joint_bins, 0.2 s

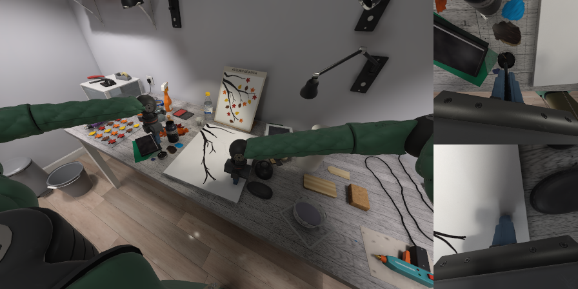R joints 90 17 -111 114 81 -70 102, 576 102 789, 0 0 -100, -6 -100 0, 0. L joints 86 84 -95 115 85 -82 10, 614 555 883, -1 0 -100, -36 -93 0, 7. Torso joints 637. Base. Head 21 41. Camera 140 36 1404, 70 27 -66, 35 -93 0

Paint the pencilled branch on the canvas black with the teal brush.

128 128 128 128 128 128 128 1 130 128 130 129 130 124 128 0 128 128 128 128 128 128
